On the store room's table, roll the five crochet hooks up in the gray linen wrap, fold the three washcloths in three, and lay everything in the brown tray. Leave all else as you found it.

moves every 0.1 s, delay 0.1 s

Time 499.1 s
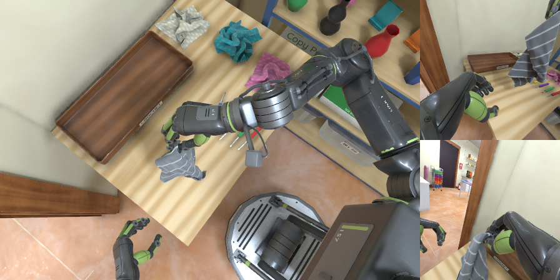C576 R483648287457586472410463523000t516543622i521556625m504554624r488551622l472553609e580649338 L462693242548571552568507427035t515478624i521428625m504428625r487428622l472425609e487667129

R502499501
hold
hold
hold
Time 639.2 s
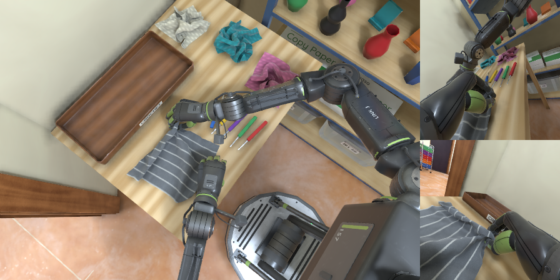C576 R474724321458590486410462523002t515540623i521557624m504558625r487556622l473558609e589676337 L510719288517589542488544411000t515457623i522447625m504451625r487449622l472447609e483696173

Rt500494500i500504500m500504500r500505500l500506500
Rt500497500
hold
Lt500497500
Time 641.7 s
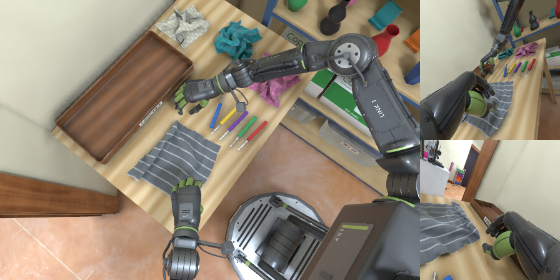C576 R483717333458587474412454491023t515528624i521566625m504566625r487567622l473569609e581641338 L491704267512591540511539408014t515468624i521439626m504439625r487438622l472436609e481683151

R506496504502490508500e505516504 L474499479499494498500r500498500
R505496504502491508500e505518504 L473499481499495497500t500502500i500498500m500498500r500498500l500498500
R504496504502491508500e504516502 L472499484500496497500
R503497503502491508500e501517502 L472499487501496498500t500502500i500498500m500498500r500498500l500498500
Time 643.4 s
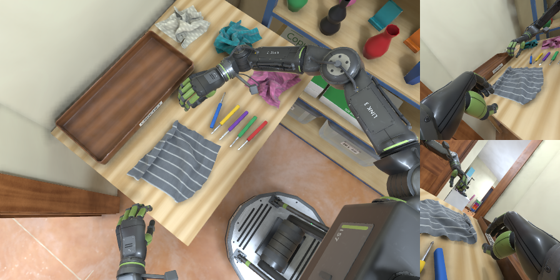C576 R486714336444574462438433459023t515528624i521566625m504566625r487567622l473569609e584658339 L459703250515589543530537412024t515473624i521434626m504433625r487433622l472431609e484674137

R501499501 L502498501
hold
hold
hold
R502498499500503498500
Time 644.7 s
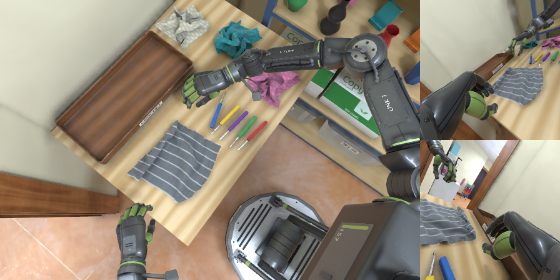C576 R490712337451583475419446479023t515528624i521566625m504566625r487567622l473569609e597648343 L459703251515589543530537412025t515473624i521434626m504433625r487433622l472431609e484674137

R510497499500514489500
R510497498501514489500
R511498499501514489500
R512500499501514489500
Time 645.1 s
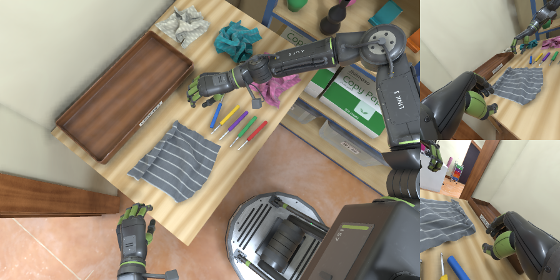C576 R494712336460590485409459498023t515528624i521566625m504566625r487567622l473569609e601639343 L459703251515589543530537412025t515473624i521434626m504433625r487433622l472431609e484674137

R512503498502513488500
R513506498502512488500
R513507499502512489500
R513509499502512489500e493490496
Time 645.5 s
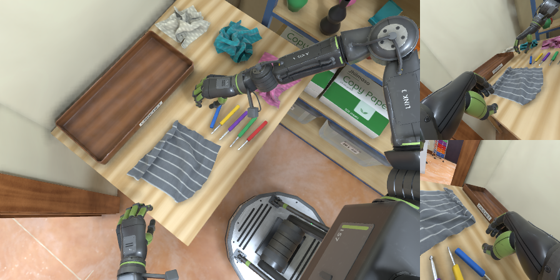C576 R499713337472596492405473513023t515528624i521566625m504566625r487567622l473569609e599633342 L459703251515589543530537412025t515473624i521434626m504433625r487433622l472431609e484674137

R512510499503511489500e494496498
R511510499503509490500e494501499
R511510499502508492500e496503500
R510508499502506493500e497504500
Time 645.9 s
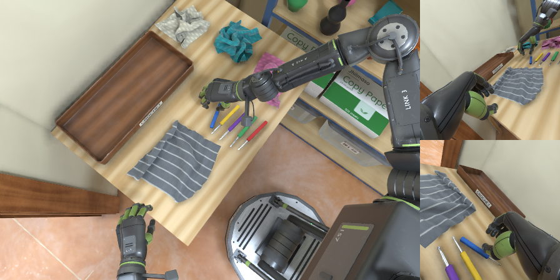C576 R505719337488599500405489529023t515528624i521566625m504566625r487567622l473569609e597631341 L459703251515589543530537412025t515473624i521434626m504433625r487433622l472431609e484674137

R508506499502505494500e496504500
R505504499
hold
hold
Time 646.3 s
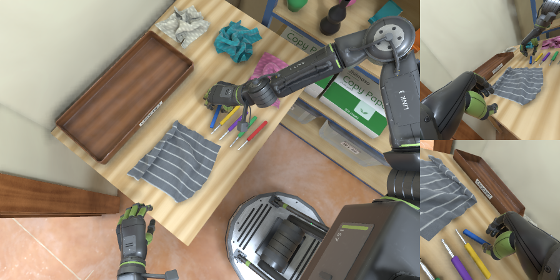C576 R508721336495600502406494535023t515528624i521566625m504566625r487567622l473569609e596632341 L459703251515589543530537412025t515473624i521434626m504433625r487433622l472431609e484674137

hold
R502502499
R503506498e503510503
R503510498e503515504
R503511498e501514503 L501499500
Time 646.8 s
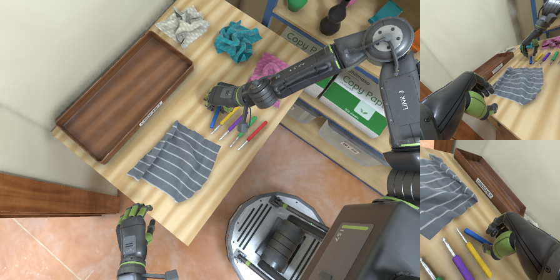C576 R508723336495600502406494535023t515528624i521566625m504566625r487567622l473569609e597634341 L459703251515589543530537412025t515473624i521434626m504433625r487433622l472431609e484674137

R502510499e502514503
R501508500e500514502
R501504500
hold
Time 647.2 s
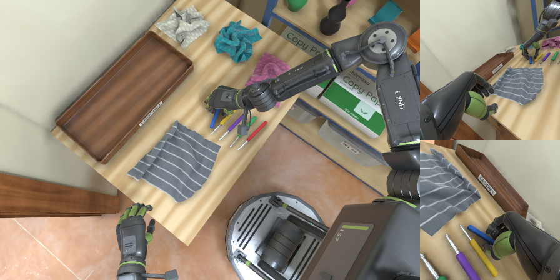C576 R509727336495600502406495535023t515528624i521566625m504566625r487567622l473569609e598640343 L459703251515589543530537412025t515473624i521434626m504433625r487433622l472431609e484674137

hold
Rt500503500i500498500m500497500r500497500l500497500
Rt500505499i500499500m500499500
Rt500502500i500498500m500498500
Rt500503499i500499500m500501500
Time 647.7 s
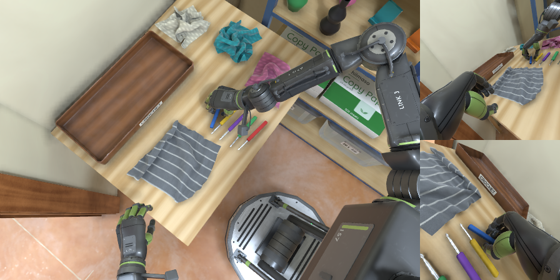C576 R509728336495600502406494535018t515531624i521564625m504565625r487564622l473566609e598641343 L459703251515589543530537412025t515473624i521434626m504433625r487433622l472431609e484674137

Rt500499501m500499501
Rt500502500m500499500
Ri500497500m500496500r500498500l500498500
Rt500503499i500499500m500499499
Rt500501500i500498500m500498500
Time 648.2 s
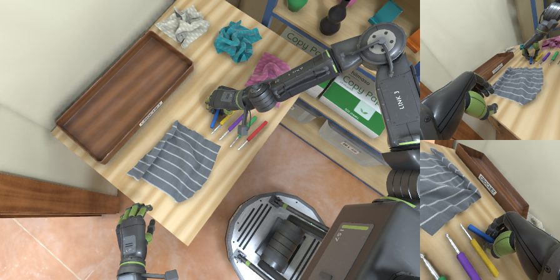C576 R509728336495600502406494535014t515533624i521562625m504562625r487562622l473564609e598641343 L459703251515589543530537412025t515473624i521434626m504433625r487433622l472431609e484674137

Rt500502500i501500500
Rt500506499i500498500m500498500
Rt500499500i500500501m499500500
Rt500503499i500497499m500499499r500497500l499497500
Rt501506498i500496498m500498499r500495500l499495500
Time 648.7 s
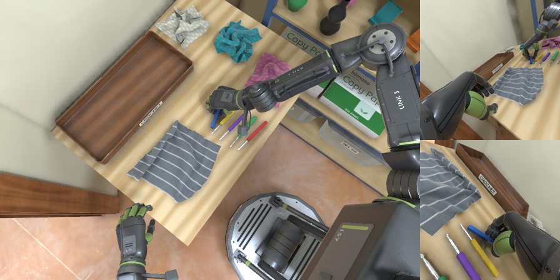C576 R509728336495600502406494535011t515536623i521561625m504561625r487562622l473564609e598641343 L459703251515589543530537412025t515473624i521434626m504433625r487433622l472431609e484674137

hold
Rm500498500l500497500
Rt500505499i500496500
Rr500498499
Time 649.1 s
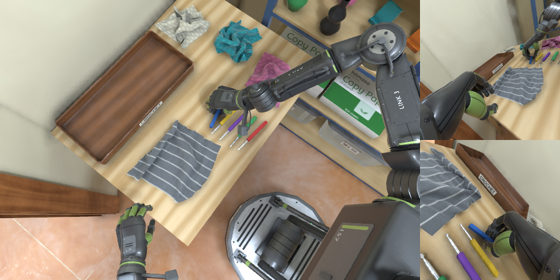C576 R509728336495600502406494535009t516537623i521560624m504560624r487558622l472559609e598641343 L459703251515589543530537412025t515473624i521434626m504433625r487433622l472431609e484674137

hold
Rt500506498i499495498m500498499l500499500
Rt500507498
hold
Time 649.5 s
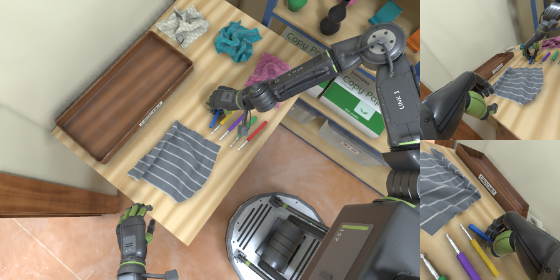C576 R509728336495600502406494535008t516536623i521560625m504559625r487557622l472558609e598641343 L459703251515589543530537412025t515473624i521434626m504433625r487433622l472431609e484674137

Ri500496499m500499500l500499500
Rt499507498
hold
hold
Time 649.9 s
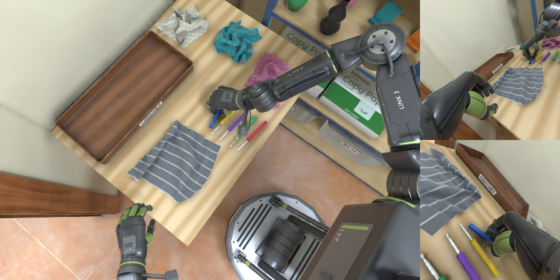C576 R509728336495600502406494535008t516537623i521560625m504559625r487557622l472557609e598641343 L459703251515589543530537412025t515473624i521434626m504433625r487433622l472431609e484674137

R501494500
R501488500e503496500
R500483499500501500500e506499501
R499481497500501501500e509502502
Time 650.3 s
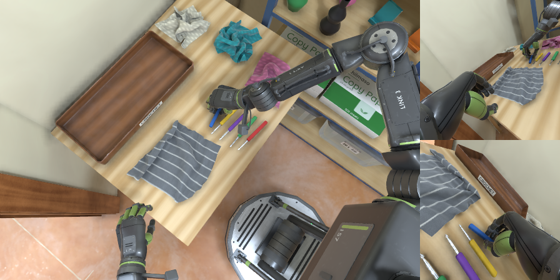C576 R509725336495600502406494535008t515537623i521560625m504559625r487557622l472557609e599640343 L459703251515589543530537412025t515473624i521434626m504433625r487433622l472431609e484674137

R495482493501502502500e505507502
R490484488502503504500e496506500
R487487483502505505500
R484489481503505506500
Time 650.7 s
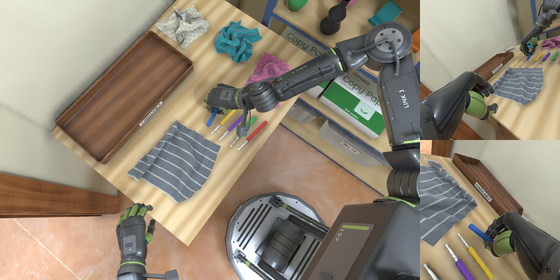C576 R505718332491599504408490538008t515537623i521560625m504559625r487557622l472557609e599642343 L459703251514589543530537412025t515473624i521434626m504433625r487433622l472431609e484674137

R482492479503505507500
R481494477503505507500
R480496477503505507500e473507493
R479498476503505506500
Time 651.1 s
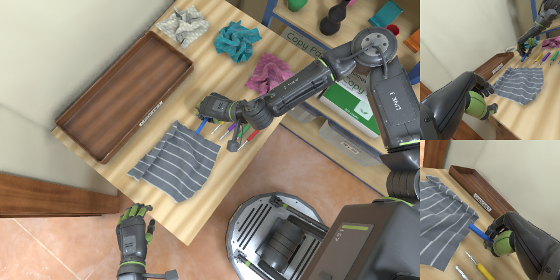C576 R497715323482598510413480545008t515537623i521560625m504559625r487557622l472557609e590645341 L459703251515589543530537412025t515473624i521434626m504433625r487433622l472431609e484674137

R479500476503504506500m500498499r501500500
R479500476503504506500
R479501477503504505500e468509485
R479501477503503505500e469508484
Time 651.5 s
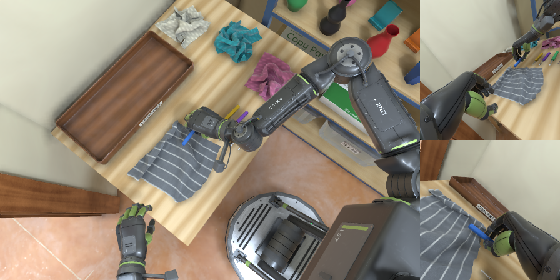C576 R487715313475596515418470549008t515537623i521560625m504559625r488558622l472557609e577649336 L459703251515589543530537412025t515473624i521434626m504433625r487433622l472431609e484674137

R479501477503503505500e470509483
R480502478503503505500e472511482 Le500503501
R481503479503502504500e474510481
R482503481502502504500e478509482
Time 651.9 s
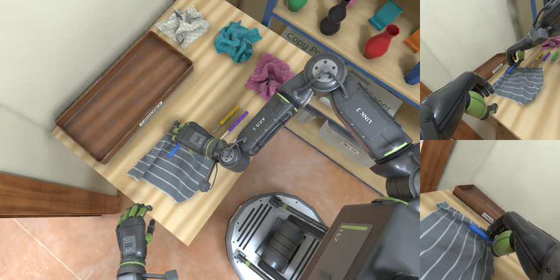C576 R478716305470593520422464551008t515537623i521560625m504559625r488558622l472557609e567652330 L459703251515589543530537412025t515473624i521434626m504433625r487433622l472431609e484674137

R484506483501502503500e479509482
R486508486501501502500e483510484 Le499501500
R491513491
R494513496 L501496500501500500500
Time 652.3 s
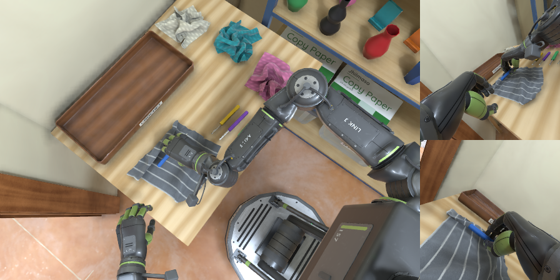C576 R471719297467592523425460552008t515537623i521560625m504559625r488558622l472557609e559657323 L459704251515589543530537412025t515473624i521434626m504433625r487433622l472431609e484674137

R498516498
R500513499
R501507499
hold
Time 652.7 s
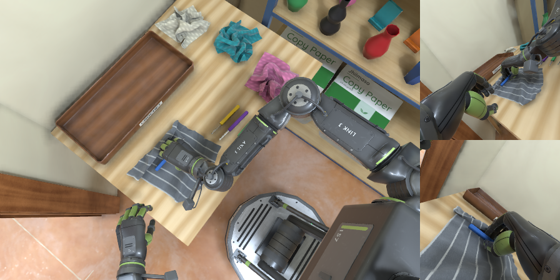C576 R469726296467591523425459552008t515537623i521560625m504559625r488558622l472557609e557662320 L459703251515589543530538412025t515473624i521434626m504433625r487433622l472431609e484674137

hold
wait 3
Rt499503499i500498499
Rt500501500i500499500m500499500
Rt500498500i500502500m500502500r500502500l500502500
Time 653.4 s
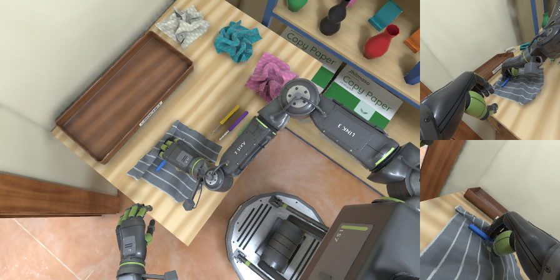C576 R469726296466591523425459552008t515536624i521560625m504559625r488558622l472557609e557662320 L459703251515589543530538412025t515473624i521434626m504433625r487433622l472431609e484674137

Rt500496500i500504500m500505500r500505500l500505500
Ri500504500
Rt500497500i500502500r500505500l500505500
Rt500497500i500501500r500504500l500507500
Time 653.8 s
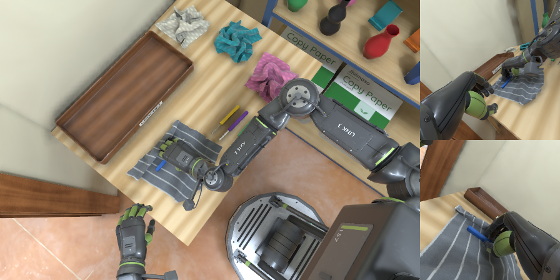C576 R469726296466591523425459552016t515532624i521564625m504563625r488562622l472561609e557662320 L459703251515589543530538412025t515473624i521434626m504433625r487433622l472431609e484674137

hold
hold
Rt500498501m500501501
R501495500
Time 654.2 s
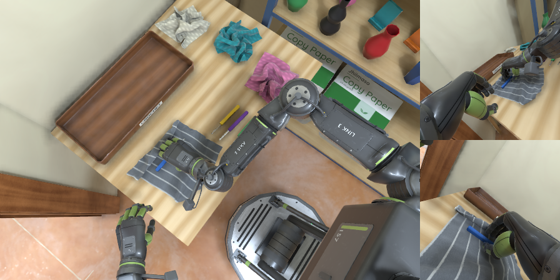C576 R469726296466591523425459552019t515530624i521564625m504564625r488566622l472568609e557662320 L459703251515589543530538412025t515473624i521434626m504433625r487433622l472431609e484674137

R502489499
R505483499e500487502
R508480499e502485504
R514482504499501498500
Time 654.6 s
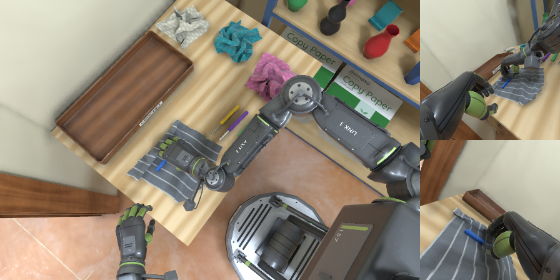C576 R470720295466591523425459552021t515529625i521564625m504565626r488566622l472568609e557657321 L459703251515589544530538412025t515473624i521434626m504433625r487433622l472431609e484674137

R520487511498502496500
R524491517497503496500
R526493521496503495500
R527495522496503495500i500501501e522489518
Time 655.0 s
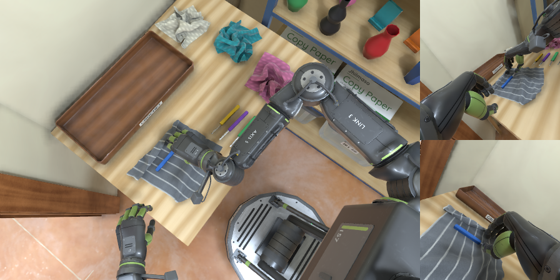C576 R478716301471593521425465555021t515529625i521564625m504565626r488566622l472568609e562654326 L459703251515589543530538412025t515473624i521434626m504433625r487433622l472431609e484674137

R527495524496503495500e524489518
R528496524495503494500e526491517 Le500501501
R529496525495503494500e528490516
R531499524496503494500
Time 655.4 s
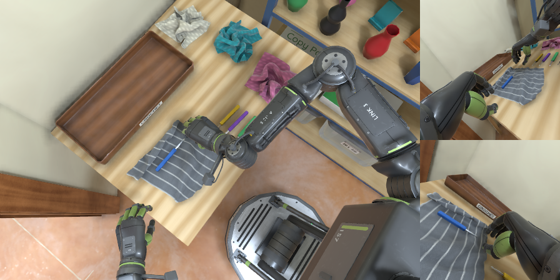C576 R490715310480597516425475561021t515529625i521565626m504565626r488566622l472568609e573650334 L459703251515589543530538412025t515473624i521434626m504433625r487433622l472431609e484674137

R531499523496503494500
R530501522495503494500
R529501521495503495500
R528503519496503495500t500499500m500501500l500501500e528496509
